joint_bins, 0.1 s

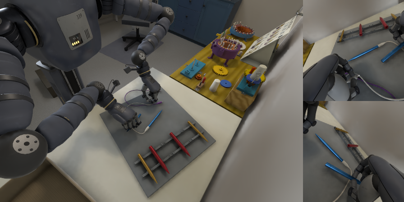R joints 73 35 -120 132 0 -96 109, 423 -114 29, 32 -9 -94, 95 5 31, 0, tips 17 38 105, 19 55 107, 7 45 62, -10 42 56, -22 42 51. L joints 72 42 -111 129 13 -63 108, 417 57 24, 3 -27 -96, -99 14 -7, 0, tips 18 -38 105, 19 -55 108, 7 -45 62, -10 -43 56, -22 -42 51. Torso joints 680. Base. Camera 607 -390 603, -24 60 -76, 89 44 7

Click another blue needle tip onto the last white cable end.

128 128 128 128 128 128 128 1 128 128 128 128 128 128 128 128 128 128 128 128 128 128 128 122 119 134 123 132 118 138 1 128 128 128 128 128 128 128 128 128 128 128 128 128 128 128 128 128 128 128
